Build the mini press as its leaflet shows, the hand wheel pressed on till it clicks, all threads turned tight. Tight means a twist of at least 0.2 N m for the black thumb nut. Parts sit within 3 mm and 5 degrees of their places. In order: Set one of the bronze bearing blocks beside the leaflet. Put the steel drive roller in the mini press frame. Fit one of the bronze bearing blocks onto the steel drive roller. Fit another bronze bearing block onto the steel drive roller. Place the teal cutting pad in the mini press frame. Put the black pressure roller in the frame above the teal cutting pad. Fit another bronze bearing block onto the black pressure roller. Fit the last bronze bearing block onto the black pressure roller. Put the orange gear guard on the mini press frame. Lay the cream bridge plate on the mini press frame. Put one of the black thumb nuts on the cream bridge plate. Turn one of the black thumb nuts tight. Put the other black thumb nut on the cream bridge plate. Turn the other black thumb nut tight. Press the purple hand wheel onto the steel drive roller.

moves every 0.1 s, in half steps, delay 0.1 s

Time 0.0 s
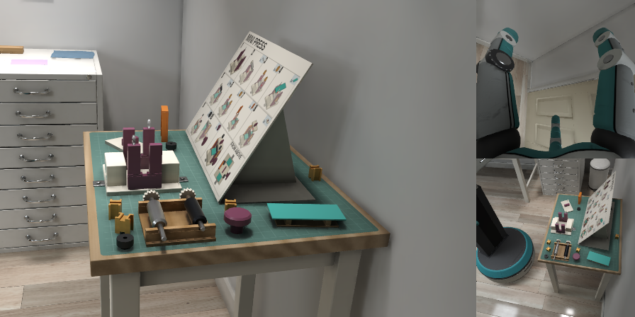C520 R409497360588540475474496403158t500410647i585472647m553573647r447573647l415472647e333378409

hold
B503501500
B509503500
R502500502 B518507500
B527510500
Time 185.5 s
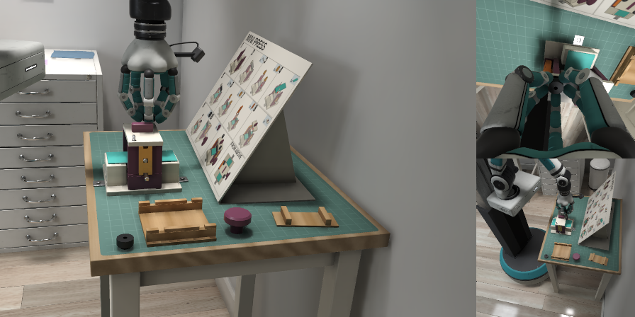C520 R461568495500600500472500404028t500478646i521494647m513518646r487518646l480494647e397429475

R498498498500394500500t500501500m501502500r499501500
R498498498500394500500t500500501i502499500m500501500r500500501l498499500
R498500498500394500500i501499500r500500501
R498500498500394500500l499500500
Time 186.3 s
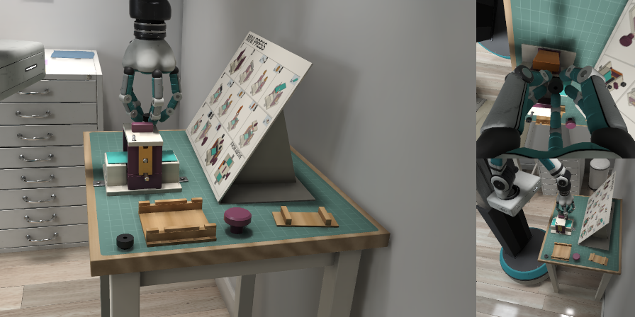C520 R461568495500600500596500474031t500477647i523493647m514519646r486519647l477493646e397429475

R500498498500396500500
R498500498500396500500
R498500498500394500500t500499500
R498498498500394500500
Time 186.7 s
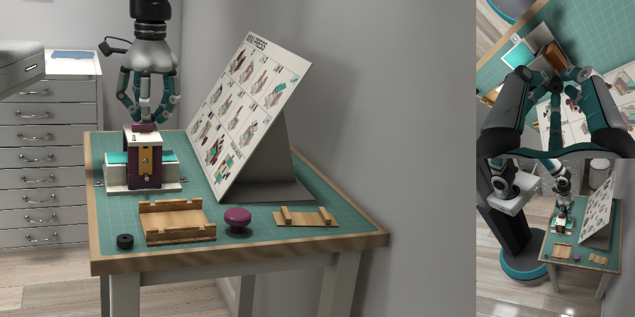C520 R461568495500600500587500550031t500477647i523493647m514519646r486519647l477493646e397429475

R498498498500394500500
R498498498500396500500
R498498498500396500500
R498498500500394500500
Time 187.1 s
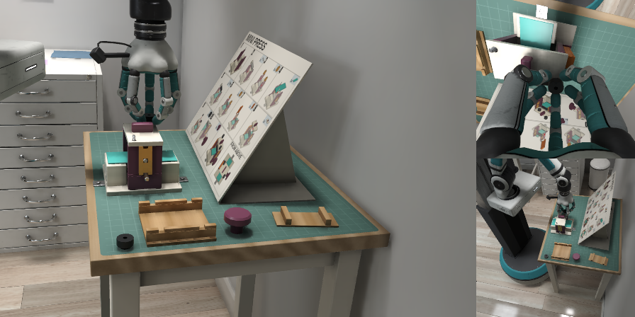C520 R461568494500600500525500597031t500476647i523493647m514519646r486519647l477493646e397429475

R498498500500394498500
R498500498500394498500
R498500498500396500500
R500498498500396500500
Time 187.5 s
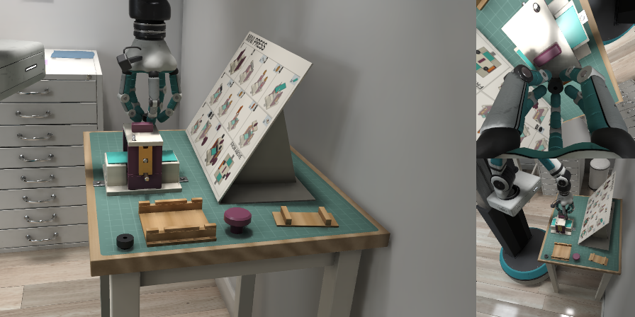C520 R461568495500600500449500586031t500476647i523493647m514519646r486519647l477493646e397429475

R500498498500394500500
R498498498500394500500
R498498498500396500500
R498498498500396498500
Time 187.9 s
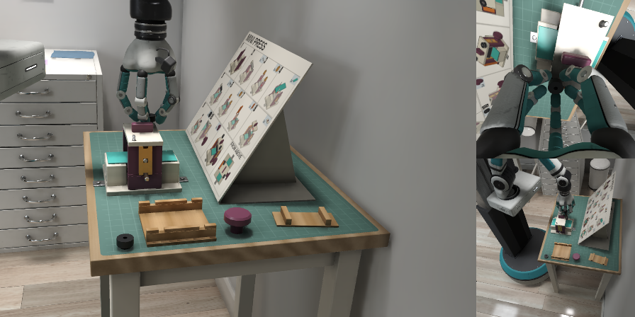C520 R461568495500600500403500524031t500476647i523493647m514519646r486519647l477493646e397429475

R498498498500422498500
R498498498500464500500
hold
hold
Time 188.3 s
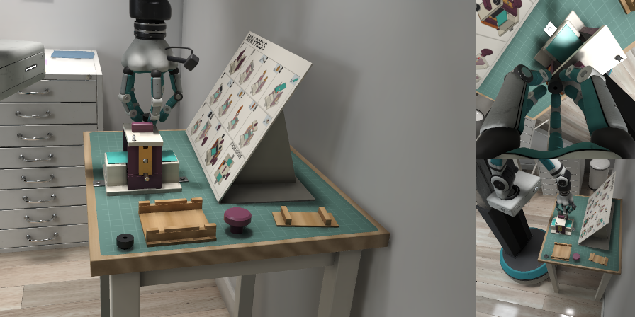C520 R461568495500600500401500488031t500476647i523493647m514519646r486519647l477493646e397429475

R498500498t500503500i498501500m499499500r501498500l502500500
R498500498500506500500t500505500i495502500m497496500r503496500l505501500
R498500498500512500500t500505500r503496500
R498500500500522500500t500505500i495502500m497496500r503496500l505501500
R498498500500554500500t500505500i494502500m497496500l501500500
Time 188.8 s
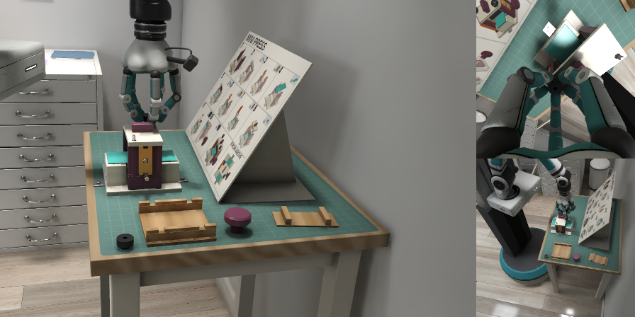C520 R461568495500600500400500495023t500481647i519494647m512516647r489516647l481494647e397429475

R498498498502588500500t500502499i497501499m498498499r502497499l503501499
R498500498502602500500t500508495i489504493m493491494r506490494l511503494
R498500498500604500500t500513492i482506488m488485489r511484488l518506489
R498498498500606500500t500515491i479507486m487483487r513482486l521507487
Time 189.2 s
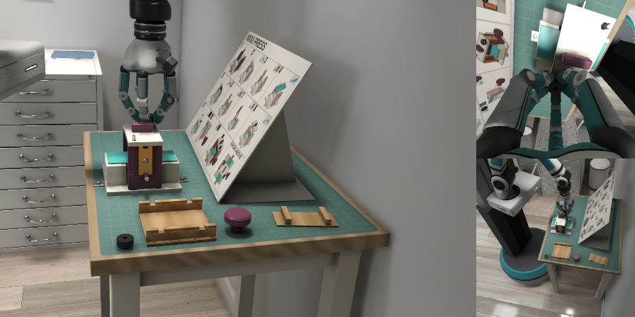C520 R461568495500600501417500556020t500482647i517495647m511515646r490515647l482494646e397429475

R498498498500606500500
R500498498500606500500m487485488r512483488
R498496498500606500500l519507489
R498496498500604500500
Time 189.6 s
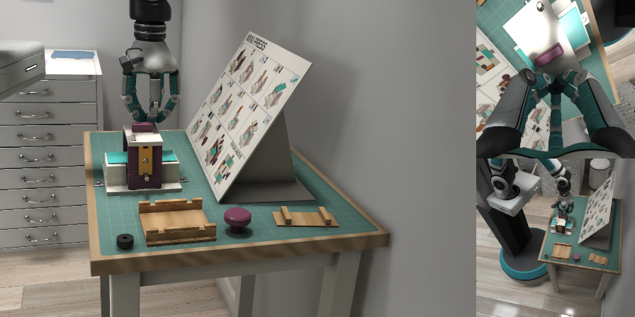C520 R461568495500600500482500598019t500483646i517495646m511514646r490514646l483494646e397429475

R498496498500604500500
R500496498500606500500
R500496498500606500500
R500496498502606500500
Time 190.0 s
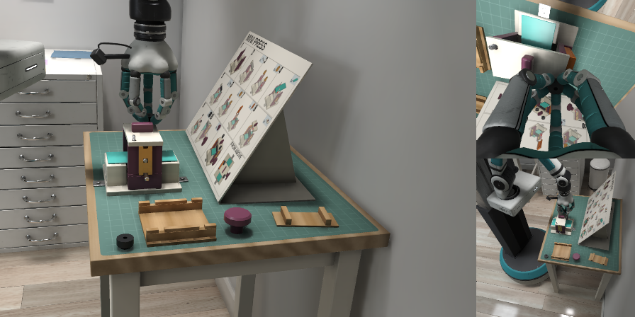C520 R461568495500600500557500582019t500483646i517495646m511514646r490514646l483494646e397429475

R500496498502606500500
R500496498500606500500m486486487
R500496498500604500500
R500496498500604500500
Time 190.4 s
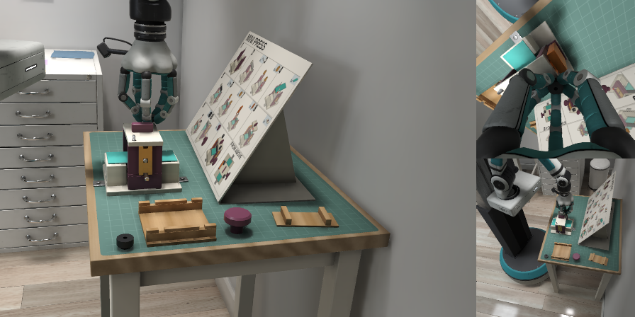C520 R461569495500600500599500517019t500483646i517495646m511514646r490514646l483494646e397429475

R500496498500606500500
R500496498500606500500
R500496498500606498500
R498496498500606498500
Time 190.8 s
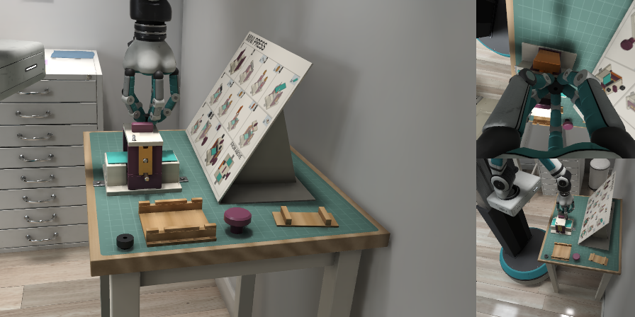C520 R461569495500600500581500442019t500483646i517495646m511514645r490514646l483494646e397429475

R498496498502606500500i480505487m486486488
R500496498502606500500
R500496498500604500500
R498496498500604500500
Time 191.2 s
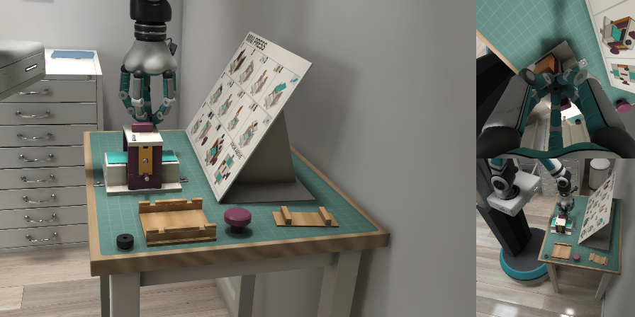C520 R461569495500600500515500401019t500483646i516495646m511514645r490514646l483494646e398429475

R498496498500606500500
R498496498500606500500
R498496498500604498500i481505488m485486489r512482487l518508488
R498496498500604498500
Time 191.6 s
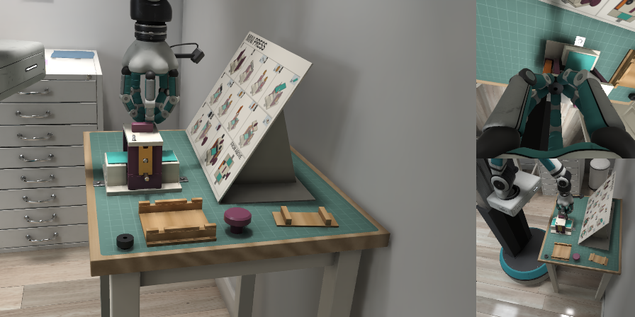C520 R461569495500600501441500420019t500483646i516495646m511514645r490514646l483494646e397429475

R498496498500578500500
R498496498500536500500
hold
hold
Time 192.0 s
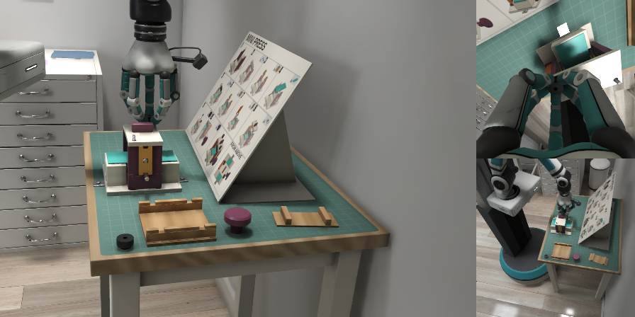C520 R461569495500600500411500454019t500483646i516495646m511514646r490514646l483494646e397429475

R498496498500500500500
Rt500513493i481505489m486486489r511483488l518508489
Rt500506497i491502495m493493495r506492495l509504495
R498496498500496500500t500499500i500500501m499500500r501500500l501500500
R498496498500492500500i501500500m500501500r500501500l499500500
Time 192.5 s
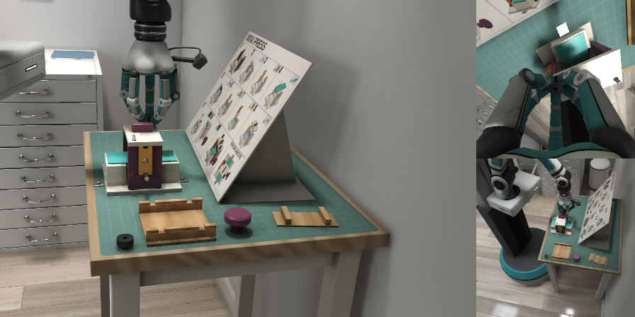C520 R461569495500600500412500453020t500482646i517495647m511515646r489515647l482494646e397429475

R498496498500486500500m500501500
R498496498500460500500t500500499i500500499m500500499r500500499l500500499
R498496498500424500500t500499499i501499499m501501499r499501499l499500499
R498498498500402500500t500496499i503498499m502502499r498503499l497499499
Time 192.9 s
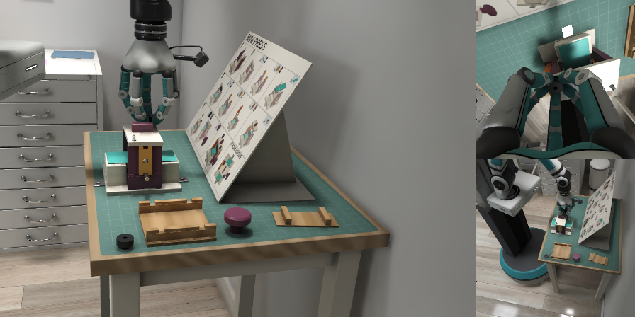C520 R461568495500600500431500427024t500481646i519495647m511516646r488516647l481493646e397429475

R498498498500396498500t500496500m502502500
R498498498500394500500i502499500l498500500
R498498498500394500500
R498498498500396500500i501500501l500500501
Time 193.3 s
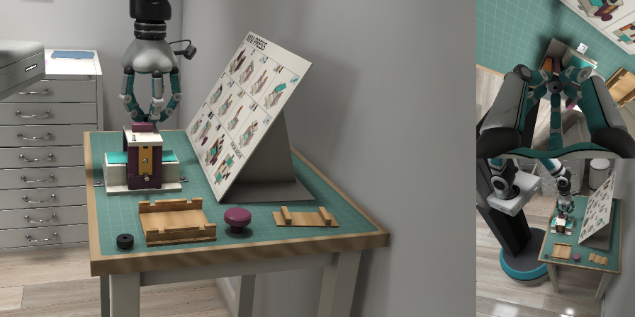C520 R461568495500600500503500400030t500477646i521493646m513518646r487519646l478493646e397429475

R498498498500396500500m501501501
R498498500500396500500l500500501
R498500500500396500500
R498500498500394500500
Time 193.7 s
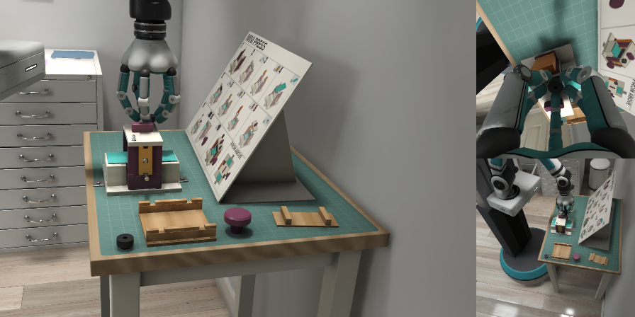C520 R461568495500600500573500431030t500477646i522493647m514519647r486519646l478493647e397429475

R498498498500394500500t500500501
R500498498500396500500
R500498498500396500500
R498498498500394500500
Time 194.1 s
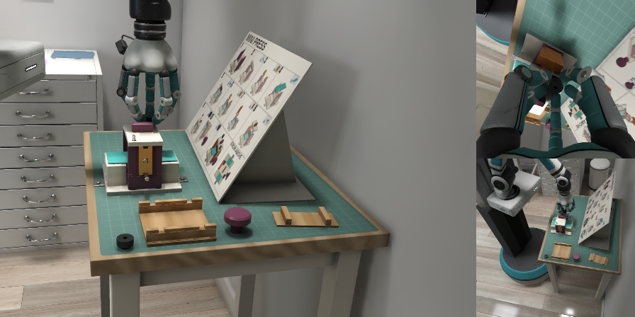C520 R461568495500600500600500504031t500477647i522493647m514519647r486519646l478493647e397429475

R498498498500394500500
R498498498500396500500
R498498498500396500500
R498498498500396500500
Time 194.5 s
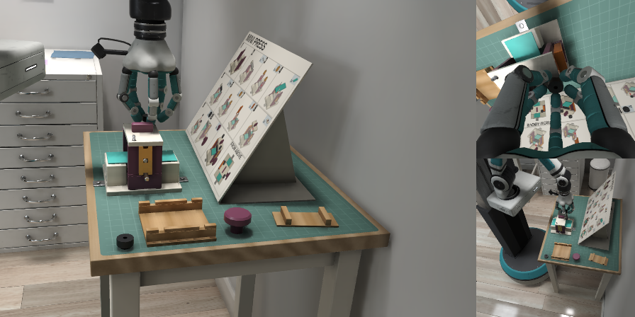C520 R461568495500600500568500574031t500477647i522493647m514519647r486519646l478493647e397429475

R498500498500394500500
R500500498500394500500
R500498498500396500500
R498498498500396500500
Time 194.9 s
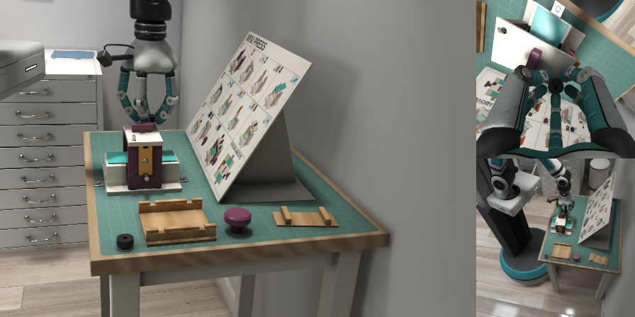C520 R461568495500600500495500600031t500477647i522493647m514519647r486519646l478493647e397429475

R498498498500396498500
R498498500500394498500
R498498500500394500500
R498498498500396500500
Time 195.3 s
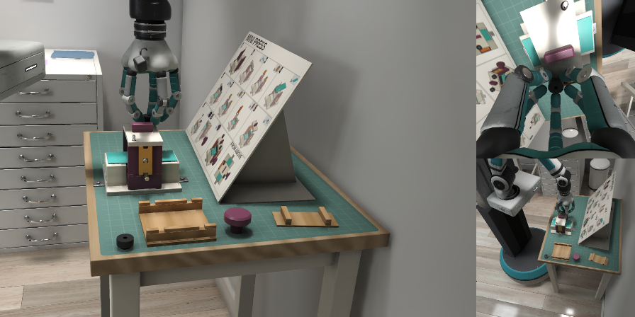C520 R461568495500600500426500567031t500477647i522493647m514519647r486519646l478493647e397429475

R498498498500396500500
R498498498500396500500
R498500498500408500500
R498500498500446500500
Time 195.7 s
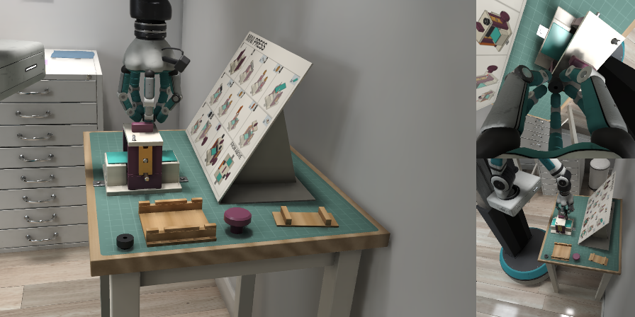C520 R461568495500600500400500498031t500477647i522493647m514519647r486519646l478493647e397429475

hold
hold
Rt500502500i499500500m499500500l501500500
R498500498500506498500t500505500i495501500m497497500r502498501l505502500
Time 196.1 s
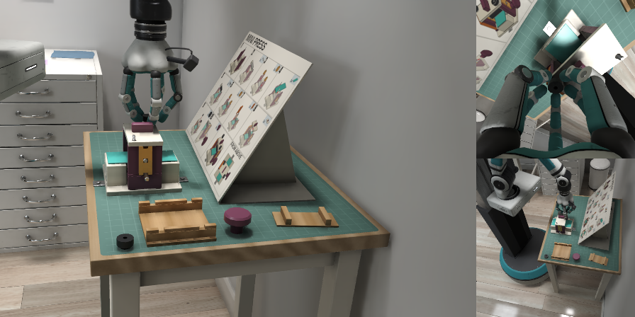C520 R461568495500600500400500491030t500477647i522493647m514519647r486519646l478493647e397429475

R498500498500512498500t500506500m497496500r502497501
R498500498502522500500t500506500i494501500m497496500l506502500
R500500498502554500500t500501500i494502500m497496500r503495500l506502500
R498500498500588500500t500500499i499500499m500499499r504495499l501500499
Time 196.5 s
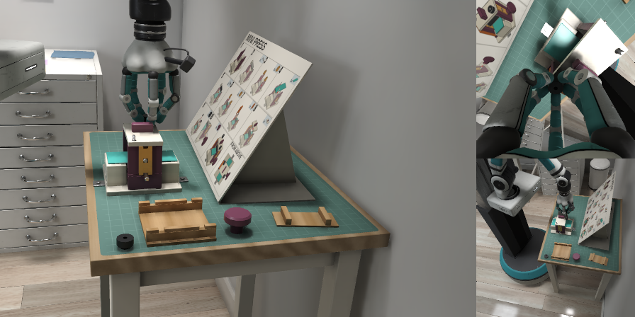C520 R461568495500600501401500513023t500482648i518494648m511516647r488517647l482495648e397429475

R498500498500602500500t500505498i495502497m497497498r502496498l505501497
R498500498500604500500t500511495i487505492m493490493r507491493l514503492
R498500498500606500500t500516492i480508488m488485489r510485489l521505488
R498498498500606500500t500517491i478509486m486482487r512482487l524505486
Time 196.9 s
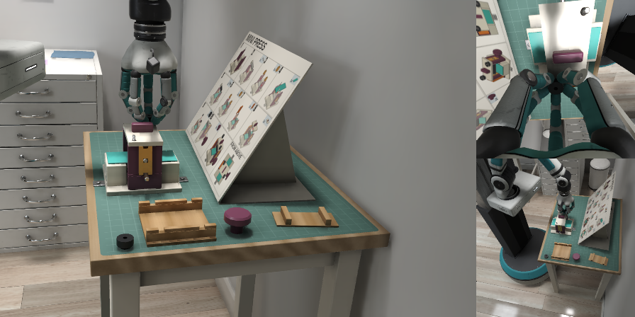C520 R461569495501600500438500579020t500483647i517493647m511514646r489515646l483496647e397429475

R498498498502604500500
R498498500502604500500
R498496500500606500500
R500498500500606500500r513483487l523504486
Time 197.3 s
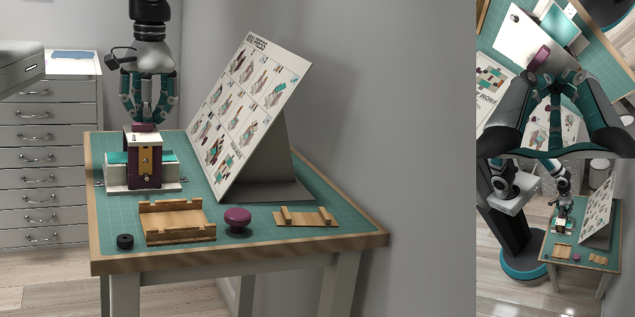C520 R461569494500600500512500599019t500484647i516494646m511514646r489515646l483496647e397429475

R500498500502604500500
R500496500502604500500
R500496500500606500500
R500498498500606500500
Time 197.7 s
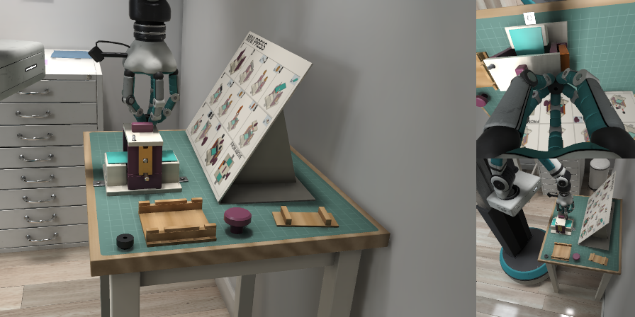C520 R461569495500600500579500561019t500484647i516493647m511514646r489515646l483496647e397429475

R500498498502606500500
R500496498502604500500i480510487l523503486
R500496498500604500500
R500496498500606500500
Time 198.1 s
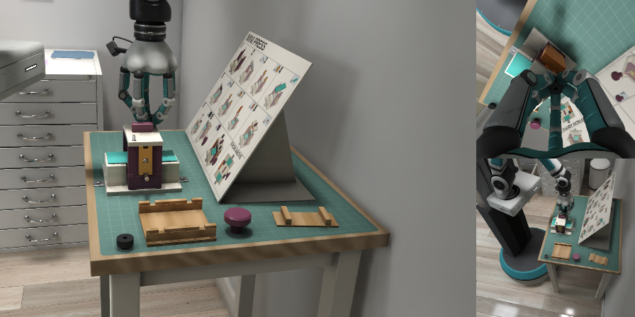C520 R461569495500600500599500487019t500484647i516493647m511514646r489515646l483496647e397429475

R500496498500606498500
R500496498500604498500
R500496498500604500500
R500496498500606500500
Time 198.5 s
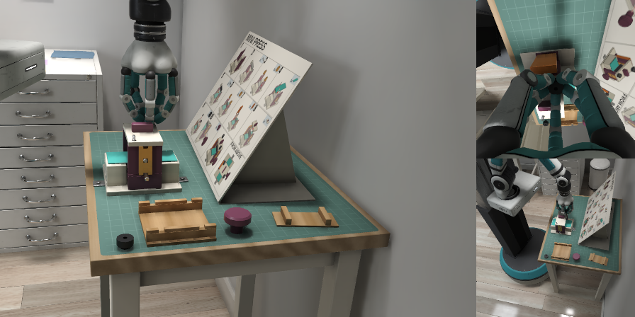C520 R461569495500600500561500420019t500484647i516494647m511514646r489515646l483496647e397429475

R500496498500606500500
R500496496500604498500i480510487m487483487r513484488l523502486
R498496496500604498500
R498496498500604500500
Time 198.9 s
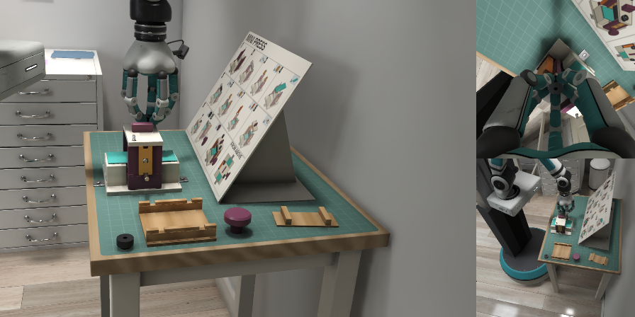C520 R461569495500600500486500401019t500484647i516494647m510514646r489514646l483495647e397429475

R498496498500606500500
R498496496500606500500
R498496498500604500500
R498496498500578500500
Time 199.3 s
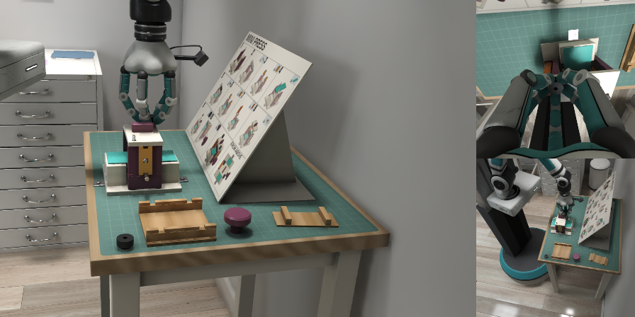C520 R461569495500600500420500440019t500484647i516494647m510514646r489515646l483495647e397429475

R498496498500536500500
hold
hold
hold
hold
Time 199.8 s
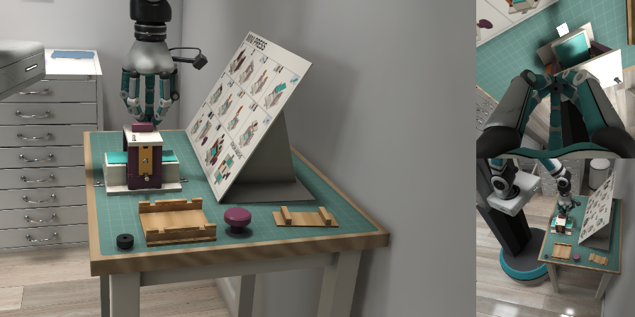C520 R461569495500600500411500454019t500484647i516494647m510514646r489514646l484495647e397429475

R496494498
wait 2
R496494498500498500500t500511494i486508492m491488492r510489492l517502491
R496496498500496500500t500503498i496502498m497496498r503497498l505501498
R496494498500490500500t500499500i501500500m500501500r500501500l499500500
R496492498500478500500
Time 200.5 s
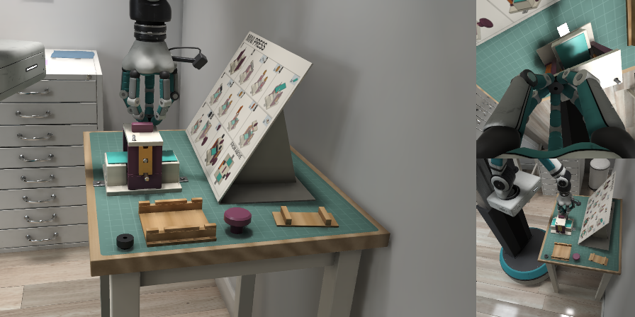C520 R461569495500600500413500452021t500482647i517494647m511515647r488515647l483495647e397429475

R498492498500446500500i500500499m500501499r500501499
R498494498500412500500t500500499i500500499m501500499r500501499l500500499
R498498498500398500500t500498499i503499499m502502499r498503499l497499499
R498498498500396500500t500495499i504499500m504504500r497504500l495498499
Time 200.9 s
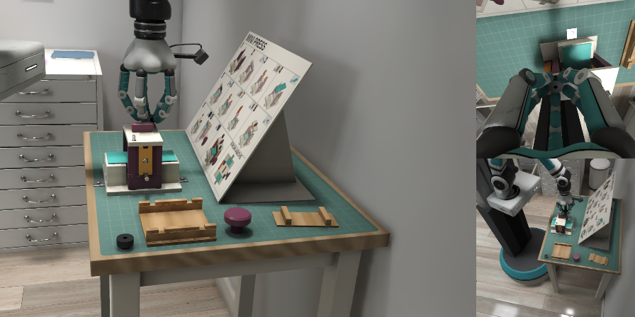C520 R461568495500600500445500416024t500480648i519493647m511517646r488516646l481494647e397429475

R498498498500394500500t500495499i504499500m504505500l495498499
R498498498500394500500t500497500i502500500m502502501r499501501l497499500
R498498498500396500500l499500500
R498498498500396500500t500501500m499499500r501499500
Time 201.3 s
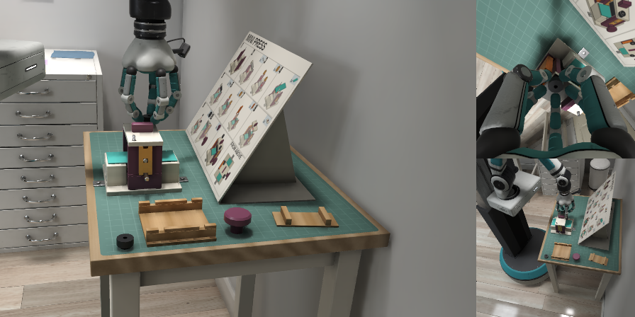C520 R461568495500600500521500402034t500476647i522493646m515520646r485520647l477493646e396429475

R498498498500394500500l501500500
R498500498500394500500m499499500
R498500498500396500500
R498498500500396500500
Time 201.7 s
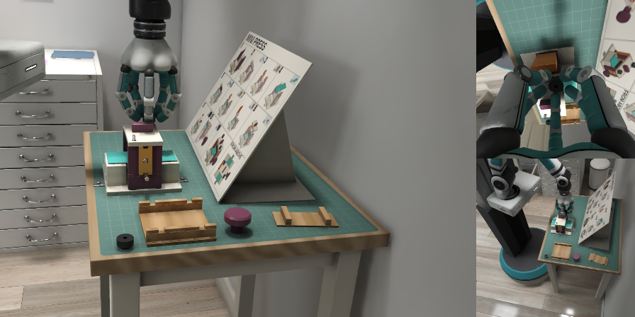C520 R461568494500600500584500446032t500476647i522493646m514519647r486519646l477493646e397429475

R500498500502394500500
R500498498500394500500
R498498496500396500500
R498498498500396500500
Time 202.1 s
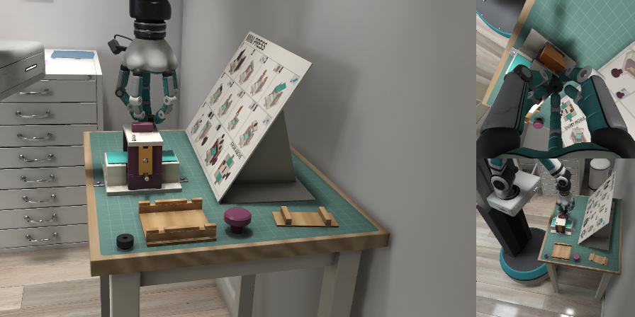C520 R461568495500600500598500522031t500476647i522493646m514519647r486519646l478493646e396429475

R498498498500396500500
R498498500500394500500
R498498500500394500500
R500500498500396500500
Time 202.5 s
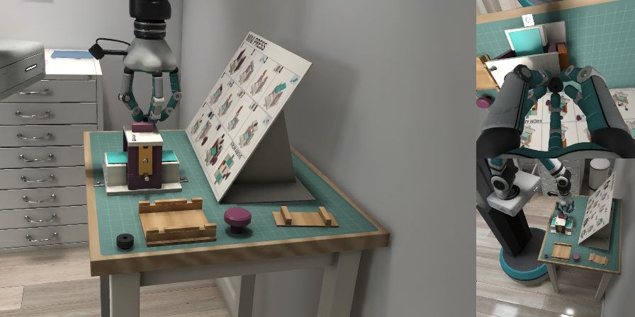C520 R461568495500600500553500585031t500476647i522493646m514519647r486519646l478493646e396429475

R500500498500396498500
R498498498500396498500
R496498498500394500500
R498498498500394500500
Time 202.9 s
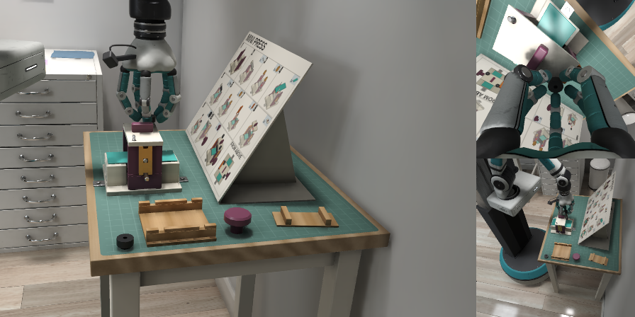C520 R461568495500600500478500597031t500476647i522493646m514519647r486519646l478493646e396429475

R500498498500396500500
R498498498500396500500
R498498498500394500500
R498498498500394500500
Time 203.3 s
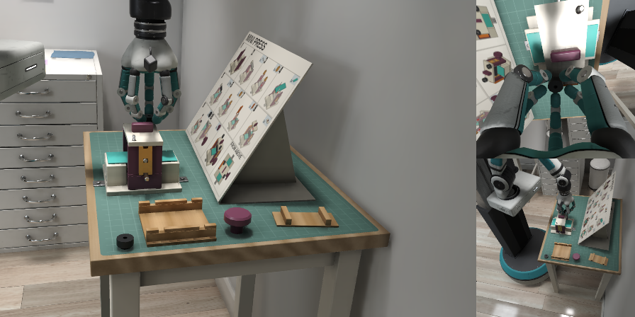C520 R461568495500600500415500552031t500476647i522493646m514519647r486519646l478493646e397429475

R498498498500396498500
R498500498500424498500
R498498498500466500500
hold
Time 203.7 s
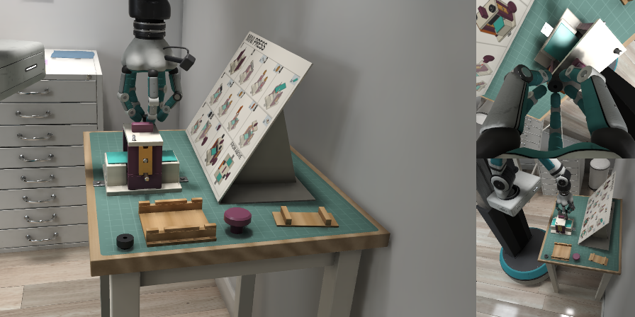C520 R461568495500600500400500492031t500476647i522493646m514519647r486519646l478493646e396429475

hold
R498500498500500500500
hold
Rt500502500i498501500m499498500r501499500l501500500
R500500498502502500500t500505500i496501500m497496500r503496500l504501500
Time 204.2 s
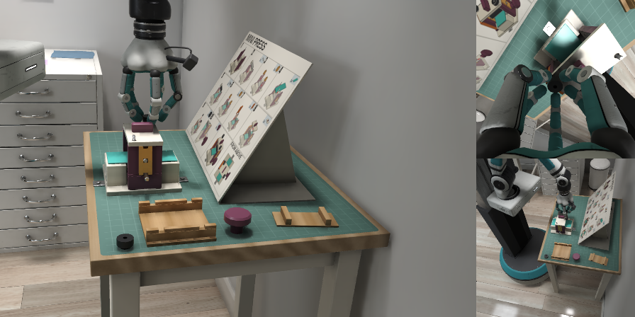C520 R461568495500600500400500490031t500476647i522493646m514519647r486519646l478493646e397429475

R500502498502506500500m497496500
R498502498500512500500t500505500i495501500m497495500r503496500l504501500
R498500500500524500500t500500499i495502500m497495500r503496500l504502500
R498500500500556500500m500499500r500500499l504502500
